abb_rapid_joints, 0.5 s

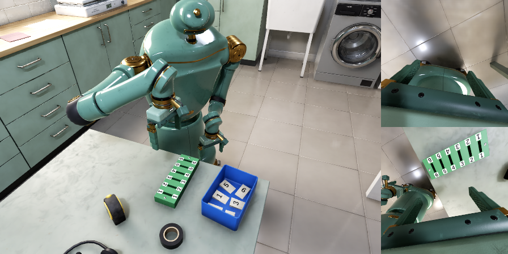R joints 114 54 -61 115 164 -153 98, 529 -260 849, 0 0 -100, 49 -87 0, 110. L joints 13 -3 -42 118 42 -140 91, 347 31 480, 0 0 -100, 0 -100 0, 110. Torso joints 56. Camera 1109 -470 1349, -71 36 -61, 47 88 -2
T_ROB_R: MoveAbsJ [113.7,53.6,-61.3,114.6,164.4,-152.7,97.8], vmax, fine, tool0;
T_ROB_R: g_MoveTo 110.0;
T_ROB_L: MoveAbsJ [12.8,-2.9,-42.3,117.8,42.3,-140.4,91.5], vmax, fine, tool0;
T_ROB_L: g_MoveTo 110.0;
Set_torso [55.7];

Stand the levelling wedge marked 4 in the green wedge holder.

T_ROB_R: MoveAbsJ [115.3,53.2,-62.7,113.5,163.9,-152.2,96.9], vmax, fine, tool0;
T_ROB_L: MoveAbsJ [12.9,-2.8,-42.6,118.2,42.5,-140.8,92.0], vmax, fine, tool0;
Set_torso [51.6];
